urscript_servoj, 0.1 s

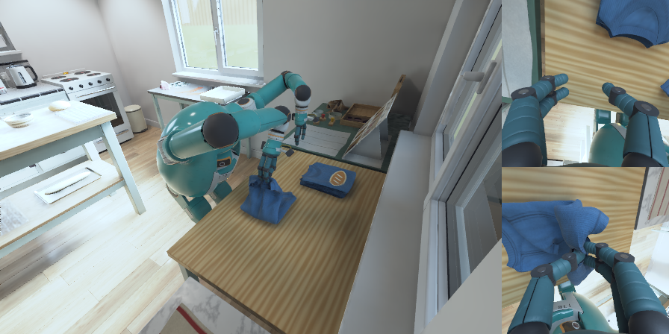R joints 146 45 -93 109 -64 104 1, 401 -93 165, 0 -47 -88, -2 -88 47, 0, tips 0 -9 144, 12 4 146, -12 4 146. L joints 124 107 -77 135 -68 90 -26, 361 306 137, 0 0 -100, 15 -99 0, 50, tips 0 34 145, 12 -33 147, -12 -33 147. Torso joints 346. Base. Camera 760 -693 687, -48 68 -56, 83 55 -5
servoj([2.5510, 0.7804, -1.6213, 1.9105, -1.1096, 1.8177, 0.0190]) # right
rq_move(255) # right
set_thumb([0.000, -0.009, 0.144]) # right
set_index([0.012, 0.004, 0.146]) # right
set_middle([-0.012, 0.004, 0.146]) # right
servoj([2.1609, 1.8702, -1.3517, 2.3498, -1.1955, 1.5765, -0.4477]) # left
rq_move(154) # left
set_thumb([0.000, 0.034, 0.145]) # left
set_index([0.012, -0.033, 0.147]) # left
set_middle([-0.012, -0.033, 0.147]) # left
set_torso([0.346])
set_base([0.000, 0.000, 0.0000])

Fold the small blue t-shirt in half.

servoj([2.5759, 0.6768, -1.6808, 1.8426, -1.0907, 1.7911, 0.0230]) # right
set_thumb([0.000, 0.020, 0.125]) # right
set_index([0.012, -0.020, 0.131]) # right
set_middle([-0.012, -0.020, 0.131]) # right
servoj([2.1604, 1.8698, -1.3521, 2.3491, -1.1957, 1.5756, -0.4481]) # left
set_middle([-0.012, -0.033, 0.146]) # left
